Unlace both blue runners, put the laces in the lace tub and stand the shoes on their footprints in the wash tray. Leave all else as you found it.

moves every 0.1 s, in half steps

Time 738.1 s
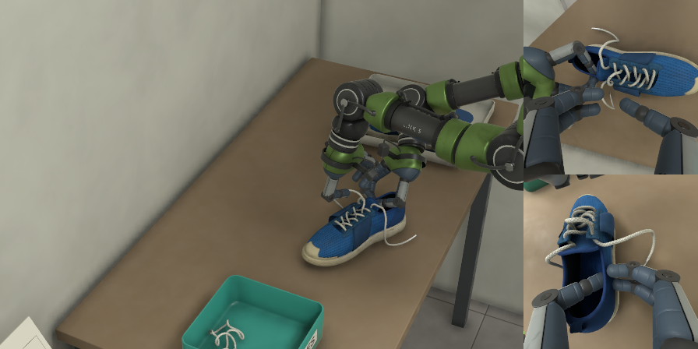C537 R557794615440574468452498588001t500489628i512504628m488509631e653708627 L546776604523592531426537444021t500520629i512483631m488480630e607708539

L525520497503474527500m500505500
L521524502502480519500t500498499i500502499m500501499
L516530506501486513500t500493496i500506497m500505498
L509534509t500499500i500501500m500501500
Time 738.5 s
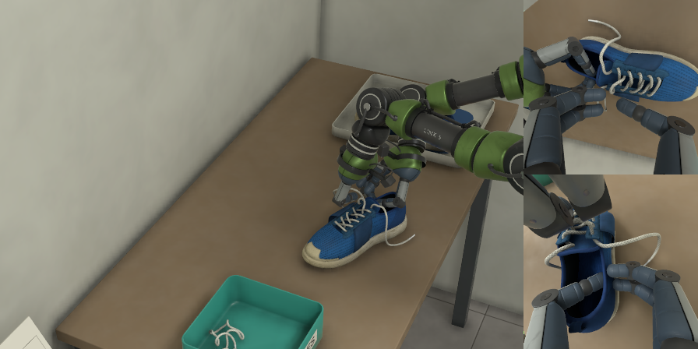C537 R557794615440574468452498588001t500489628i512504628m488509631e652708627 L549780605510594533429530437011t500514628i512487629m488485629e613710534

L507536510i500499501m500501501
L504526509t500503502
hold
hold
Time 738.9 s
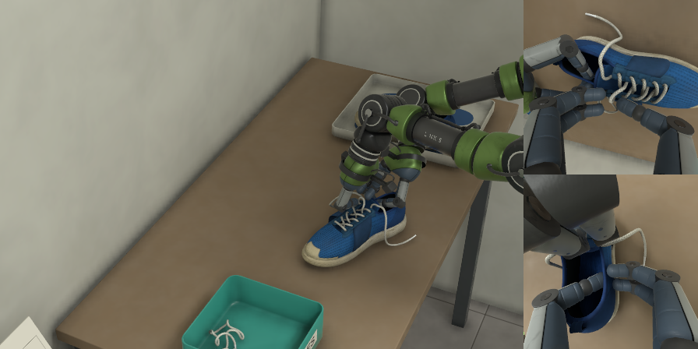C537 R557794615440574468452498588001t500489628i512504628m488509631e653708627 L549784606509594534429530436014t500516629i512485631m488485631e613710535

hold
hold
hold
hold
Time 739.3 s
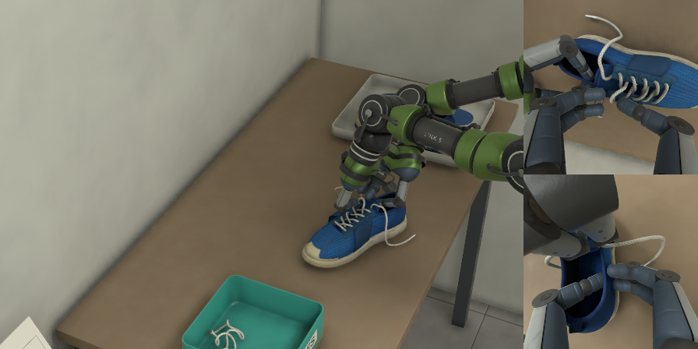C537 R557794615440574468452499588001t500489628i512504628m488509631e653708627 L549784606509594534429530436014t500516629i512485631m488485631e613710535

Lt500499500i500502500m500502500
Lt500495500i500505500m500505500
hold
Lt500495500i500505500m500505500
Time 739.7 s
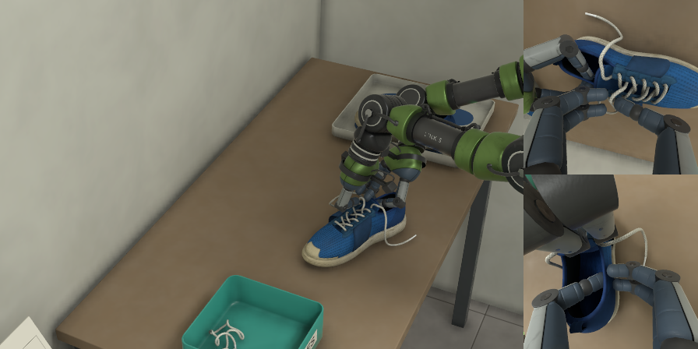C537 R557794615440574468452498588001t500489628i512504628m488509631e653708627 L549784606509594534429530436006t500512629i512489631m488489631e613710535

Lt500495500i500505500m500505500
Lt500495500i500505500m500505500
Lt500495500i500505500m500505500
Lt500495500i500505500m500505500
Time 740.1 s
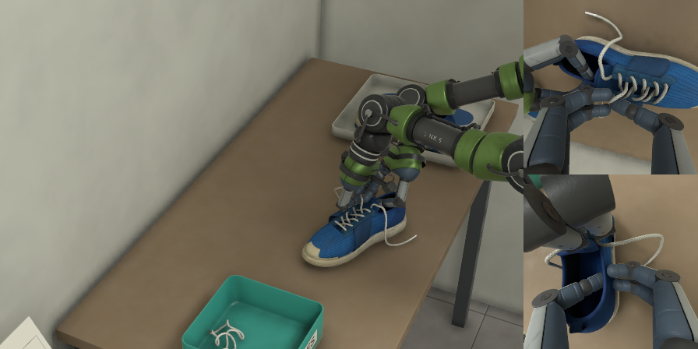C537 R557794615440574468452499588001t500489628i512504628m488509631e653708627 L549784606509594534429530436000t500507630i512494631m488494631e613710535

Lt500495500i500505500m500505500
Lt500495500i500506499m500505500
Lt500495497i500505497m500504498
Lt500488491i500511493m500509494
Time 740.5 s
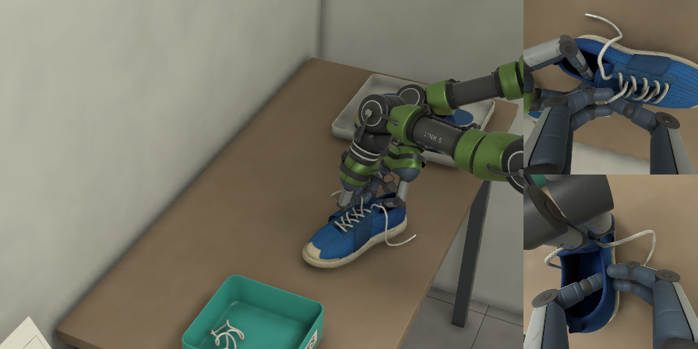C537 R557794615441574468452499588001t500489628i512504628m488509631e653708627 L549784606509594534429530436000t500505630i512495632m488497631e613710535

Lt500483485i500515489m500514490
Lt500483486i500515490
Lt500485488
hold
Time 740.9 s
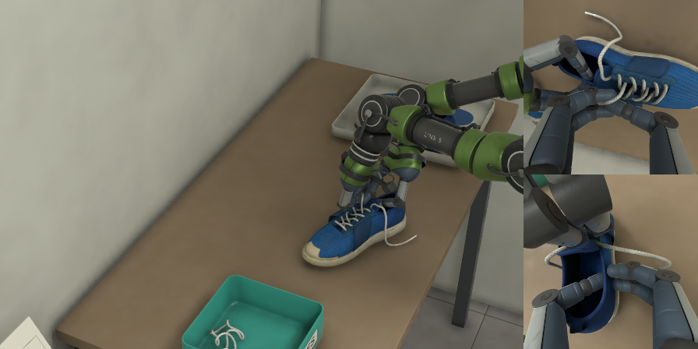C537 R557794615440574468452498588001t500489628i512504628m488509631e653708627 L549784606509594534429530436000t500502627i512498630m488500629e613710535

hold
hold
hold
L499496498
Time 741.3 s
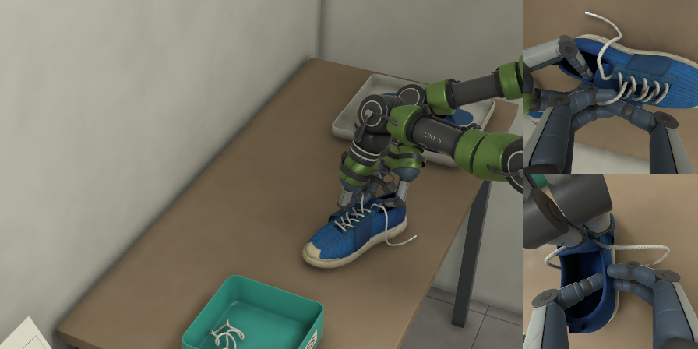C537 R557794615441574468452499588001t500489628i512504628m488509631e653708627 L549784606509594534429530436000t500501627i512498630m488500629e613710535

L498492496
L497488493
L496482486
L495480478
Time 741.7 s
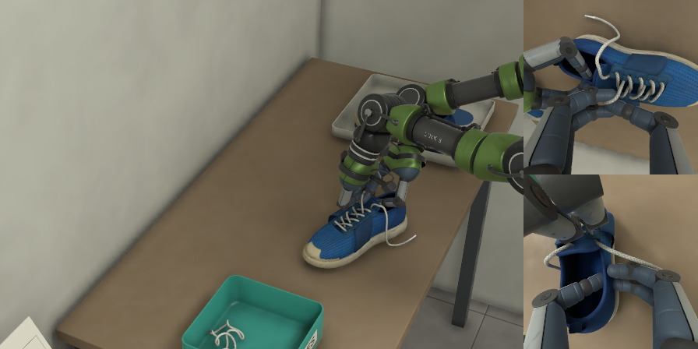C537 R557794615440574468452499588001t500489628i512505628m488509631e653708627 L549783605509594534429530436000t500502627i512498630m488500629e613710535

L494480468
L494482457
L493484446
L496488451
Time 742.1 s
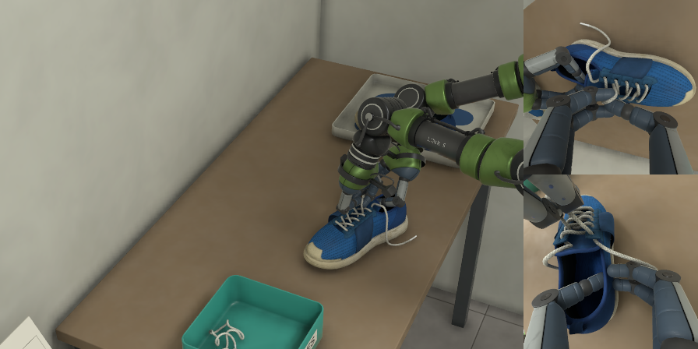C537 R557794615441574468452499587000t500489628i512505628m488508631e652708627 L548782600509594534429530436000t500501627i512497632m488500629e615710531

Li500514489
Li500515488
hold
Lt500487490i500516487
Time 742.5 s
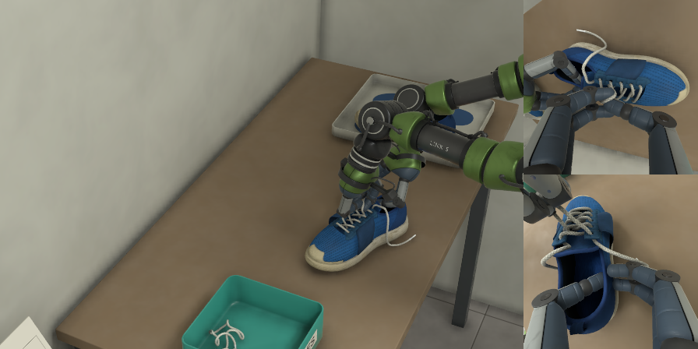C537 R557794614441574468451499587000t500489628i512504628m488508631e652708627 L548781596509594534429530436000t500500627i512496634m488500629e617711529

L499492492
Lm500512493
hold
hold
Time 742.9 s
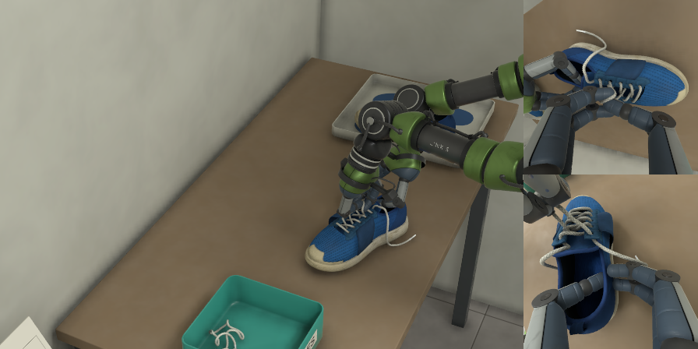C537 R557794614441574468451499587000t500489628i512504628m488508631e652708627 L548781596509594534429530436000t500499627i512496634m488500630e617711529

Lt500487489m500512492
Li500517486
hold
Li500516488
